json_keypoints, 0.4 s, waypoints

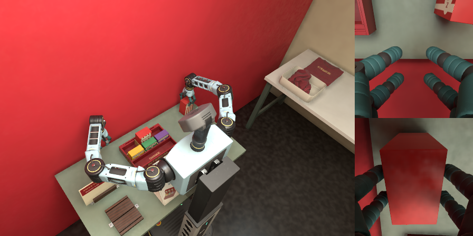R 546 -438 114, 0 0 -100, -100 -9 0, 60, tips 19 -37 131, 19 39 132, -19 38 131, -19 -38 132. L 551 260 176, 0 0 -100, 1 100 0, 26, tips 19 21 131, 19 -21 131, -19 -20 131, -19 21 131. Base. Camera -325 562 1548, 43 -45 -78, -64 -76 9
{"right": {"points": [546.4, -438.1, 234.3, 585.9, -434.1, 114.1, 506.0, -441.4, 114.4], "thumb": [18.5, -37.4, 131.0], "index": [18.6, 39.1, 131.6], "middle": [-18.6, 37.8, 131.4], "ring": [-18.6, -38.3, 131.6]}, "left": {"points": [551.3, 259.7, 296.4, 551.2, 282.6, 176.4, 550.9, 236.6, 176.5], "thumb": [18.8, 21.3, 130.8], "index": [18.6, -21.0, 130.9], "middle": [-18.6, -20.4, 131.0], "ring": [-18.6, 20.6, 130.7]}, "base": [0.0, 0.0, 0.000]}

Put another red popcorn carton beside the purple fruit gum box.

{"right": {"points": [546.3, -437.2, 233.9, 588.0, -433.0, 113.8, 504.1, -440.6, 114.0], "thumb": [18.5, -40.2, 131.0], "index": [18.6, 40.1, 131.6], "middle": [-18.6, 41.1, 131.4], "ring": [-18.6, -40.3, 130.6]}, "left": {"points": [551.3, 259.9, 296.4, 551.1, 282.7, 176.4, 550.9, 236.7, 176.5], "index": [18.6, -20.5, 130.7], "middle": [-18.6, -21.4, 130.8], "ring": [-18.6, 21.3, 130.6]}, "base": [-0.2, -0.2, 0.000]}
